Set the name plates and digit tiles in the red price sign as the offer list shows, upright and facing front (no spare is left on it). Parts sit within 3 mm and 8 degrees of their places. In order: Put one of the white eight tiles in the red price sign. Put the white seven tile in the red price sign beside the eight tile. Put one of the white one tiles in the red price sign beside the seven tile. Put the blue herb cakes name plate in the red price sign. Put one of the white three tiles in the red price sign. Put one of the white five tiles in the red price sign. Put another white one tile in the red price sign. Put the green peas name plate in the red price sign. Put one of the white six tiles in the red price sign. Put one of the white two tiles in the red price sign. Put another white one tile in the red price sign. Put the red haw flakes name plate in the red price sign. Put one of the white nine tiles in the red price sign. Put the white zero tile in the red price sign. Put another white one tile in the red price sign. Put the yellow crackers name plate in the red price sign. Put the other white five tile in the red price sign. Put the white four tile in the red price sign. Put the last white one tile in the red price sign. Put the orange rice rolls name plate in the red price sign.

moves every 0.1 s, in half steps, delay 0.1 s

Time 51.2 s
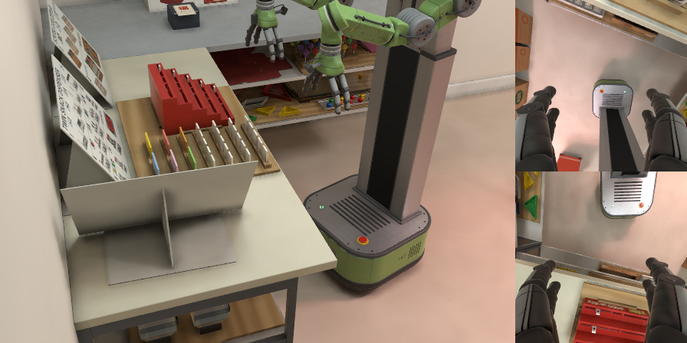C536 R507715717500600500558500419126t518426647i518574647m482574647r482426647e569680752 L553716633500600500440500580126t518574647i518426647m482426647r482574647e619673668

R561488470 L554506427500472500500
R572484463 L567508418500466500500
R581484458e530476523 L575510417500464500500
R583484456e522478522 L580510420500464498500
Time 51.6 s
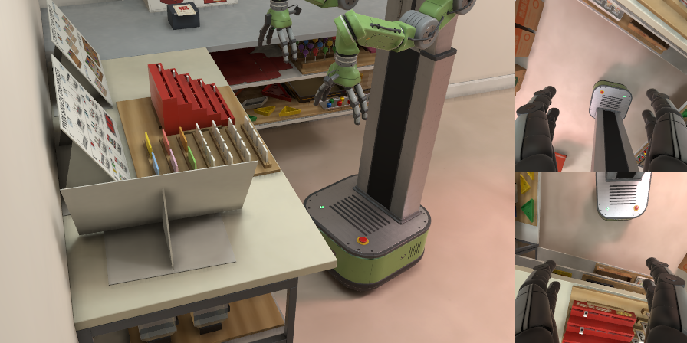C536 R519713711499600500558501419126t518426647i518574647m482574647r482426647e575679755 L564717619500600501425499566126t518574647i518426647m482426647r482574647e621674666

R581484458 L584508424500464498500
R576486463 L589510431498464498500
R568486467 L593508437498464500500
R551488475 L598508444498464500500
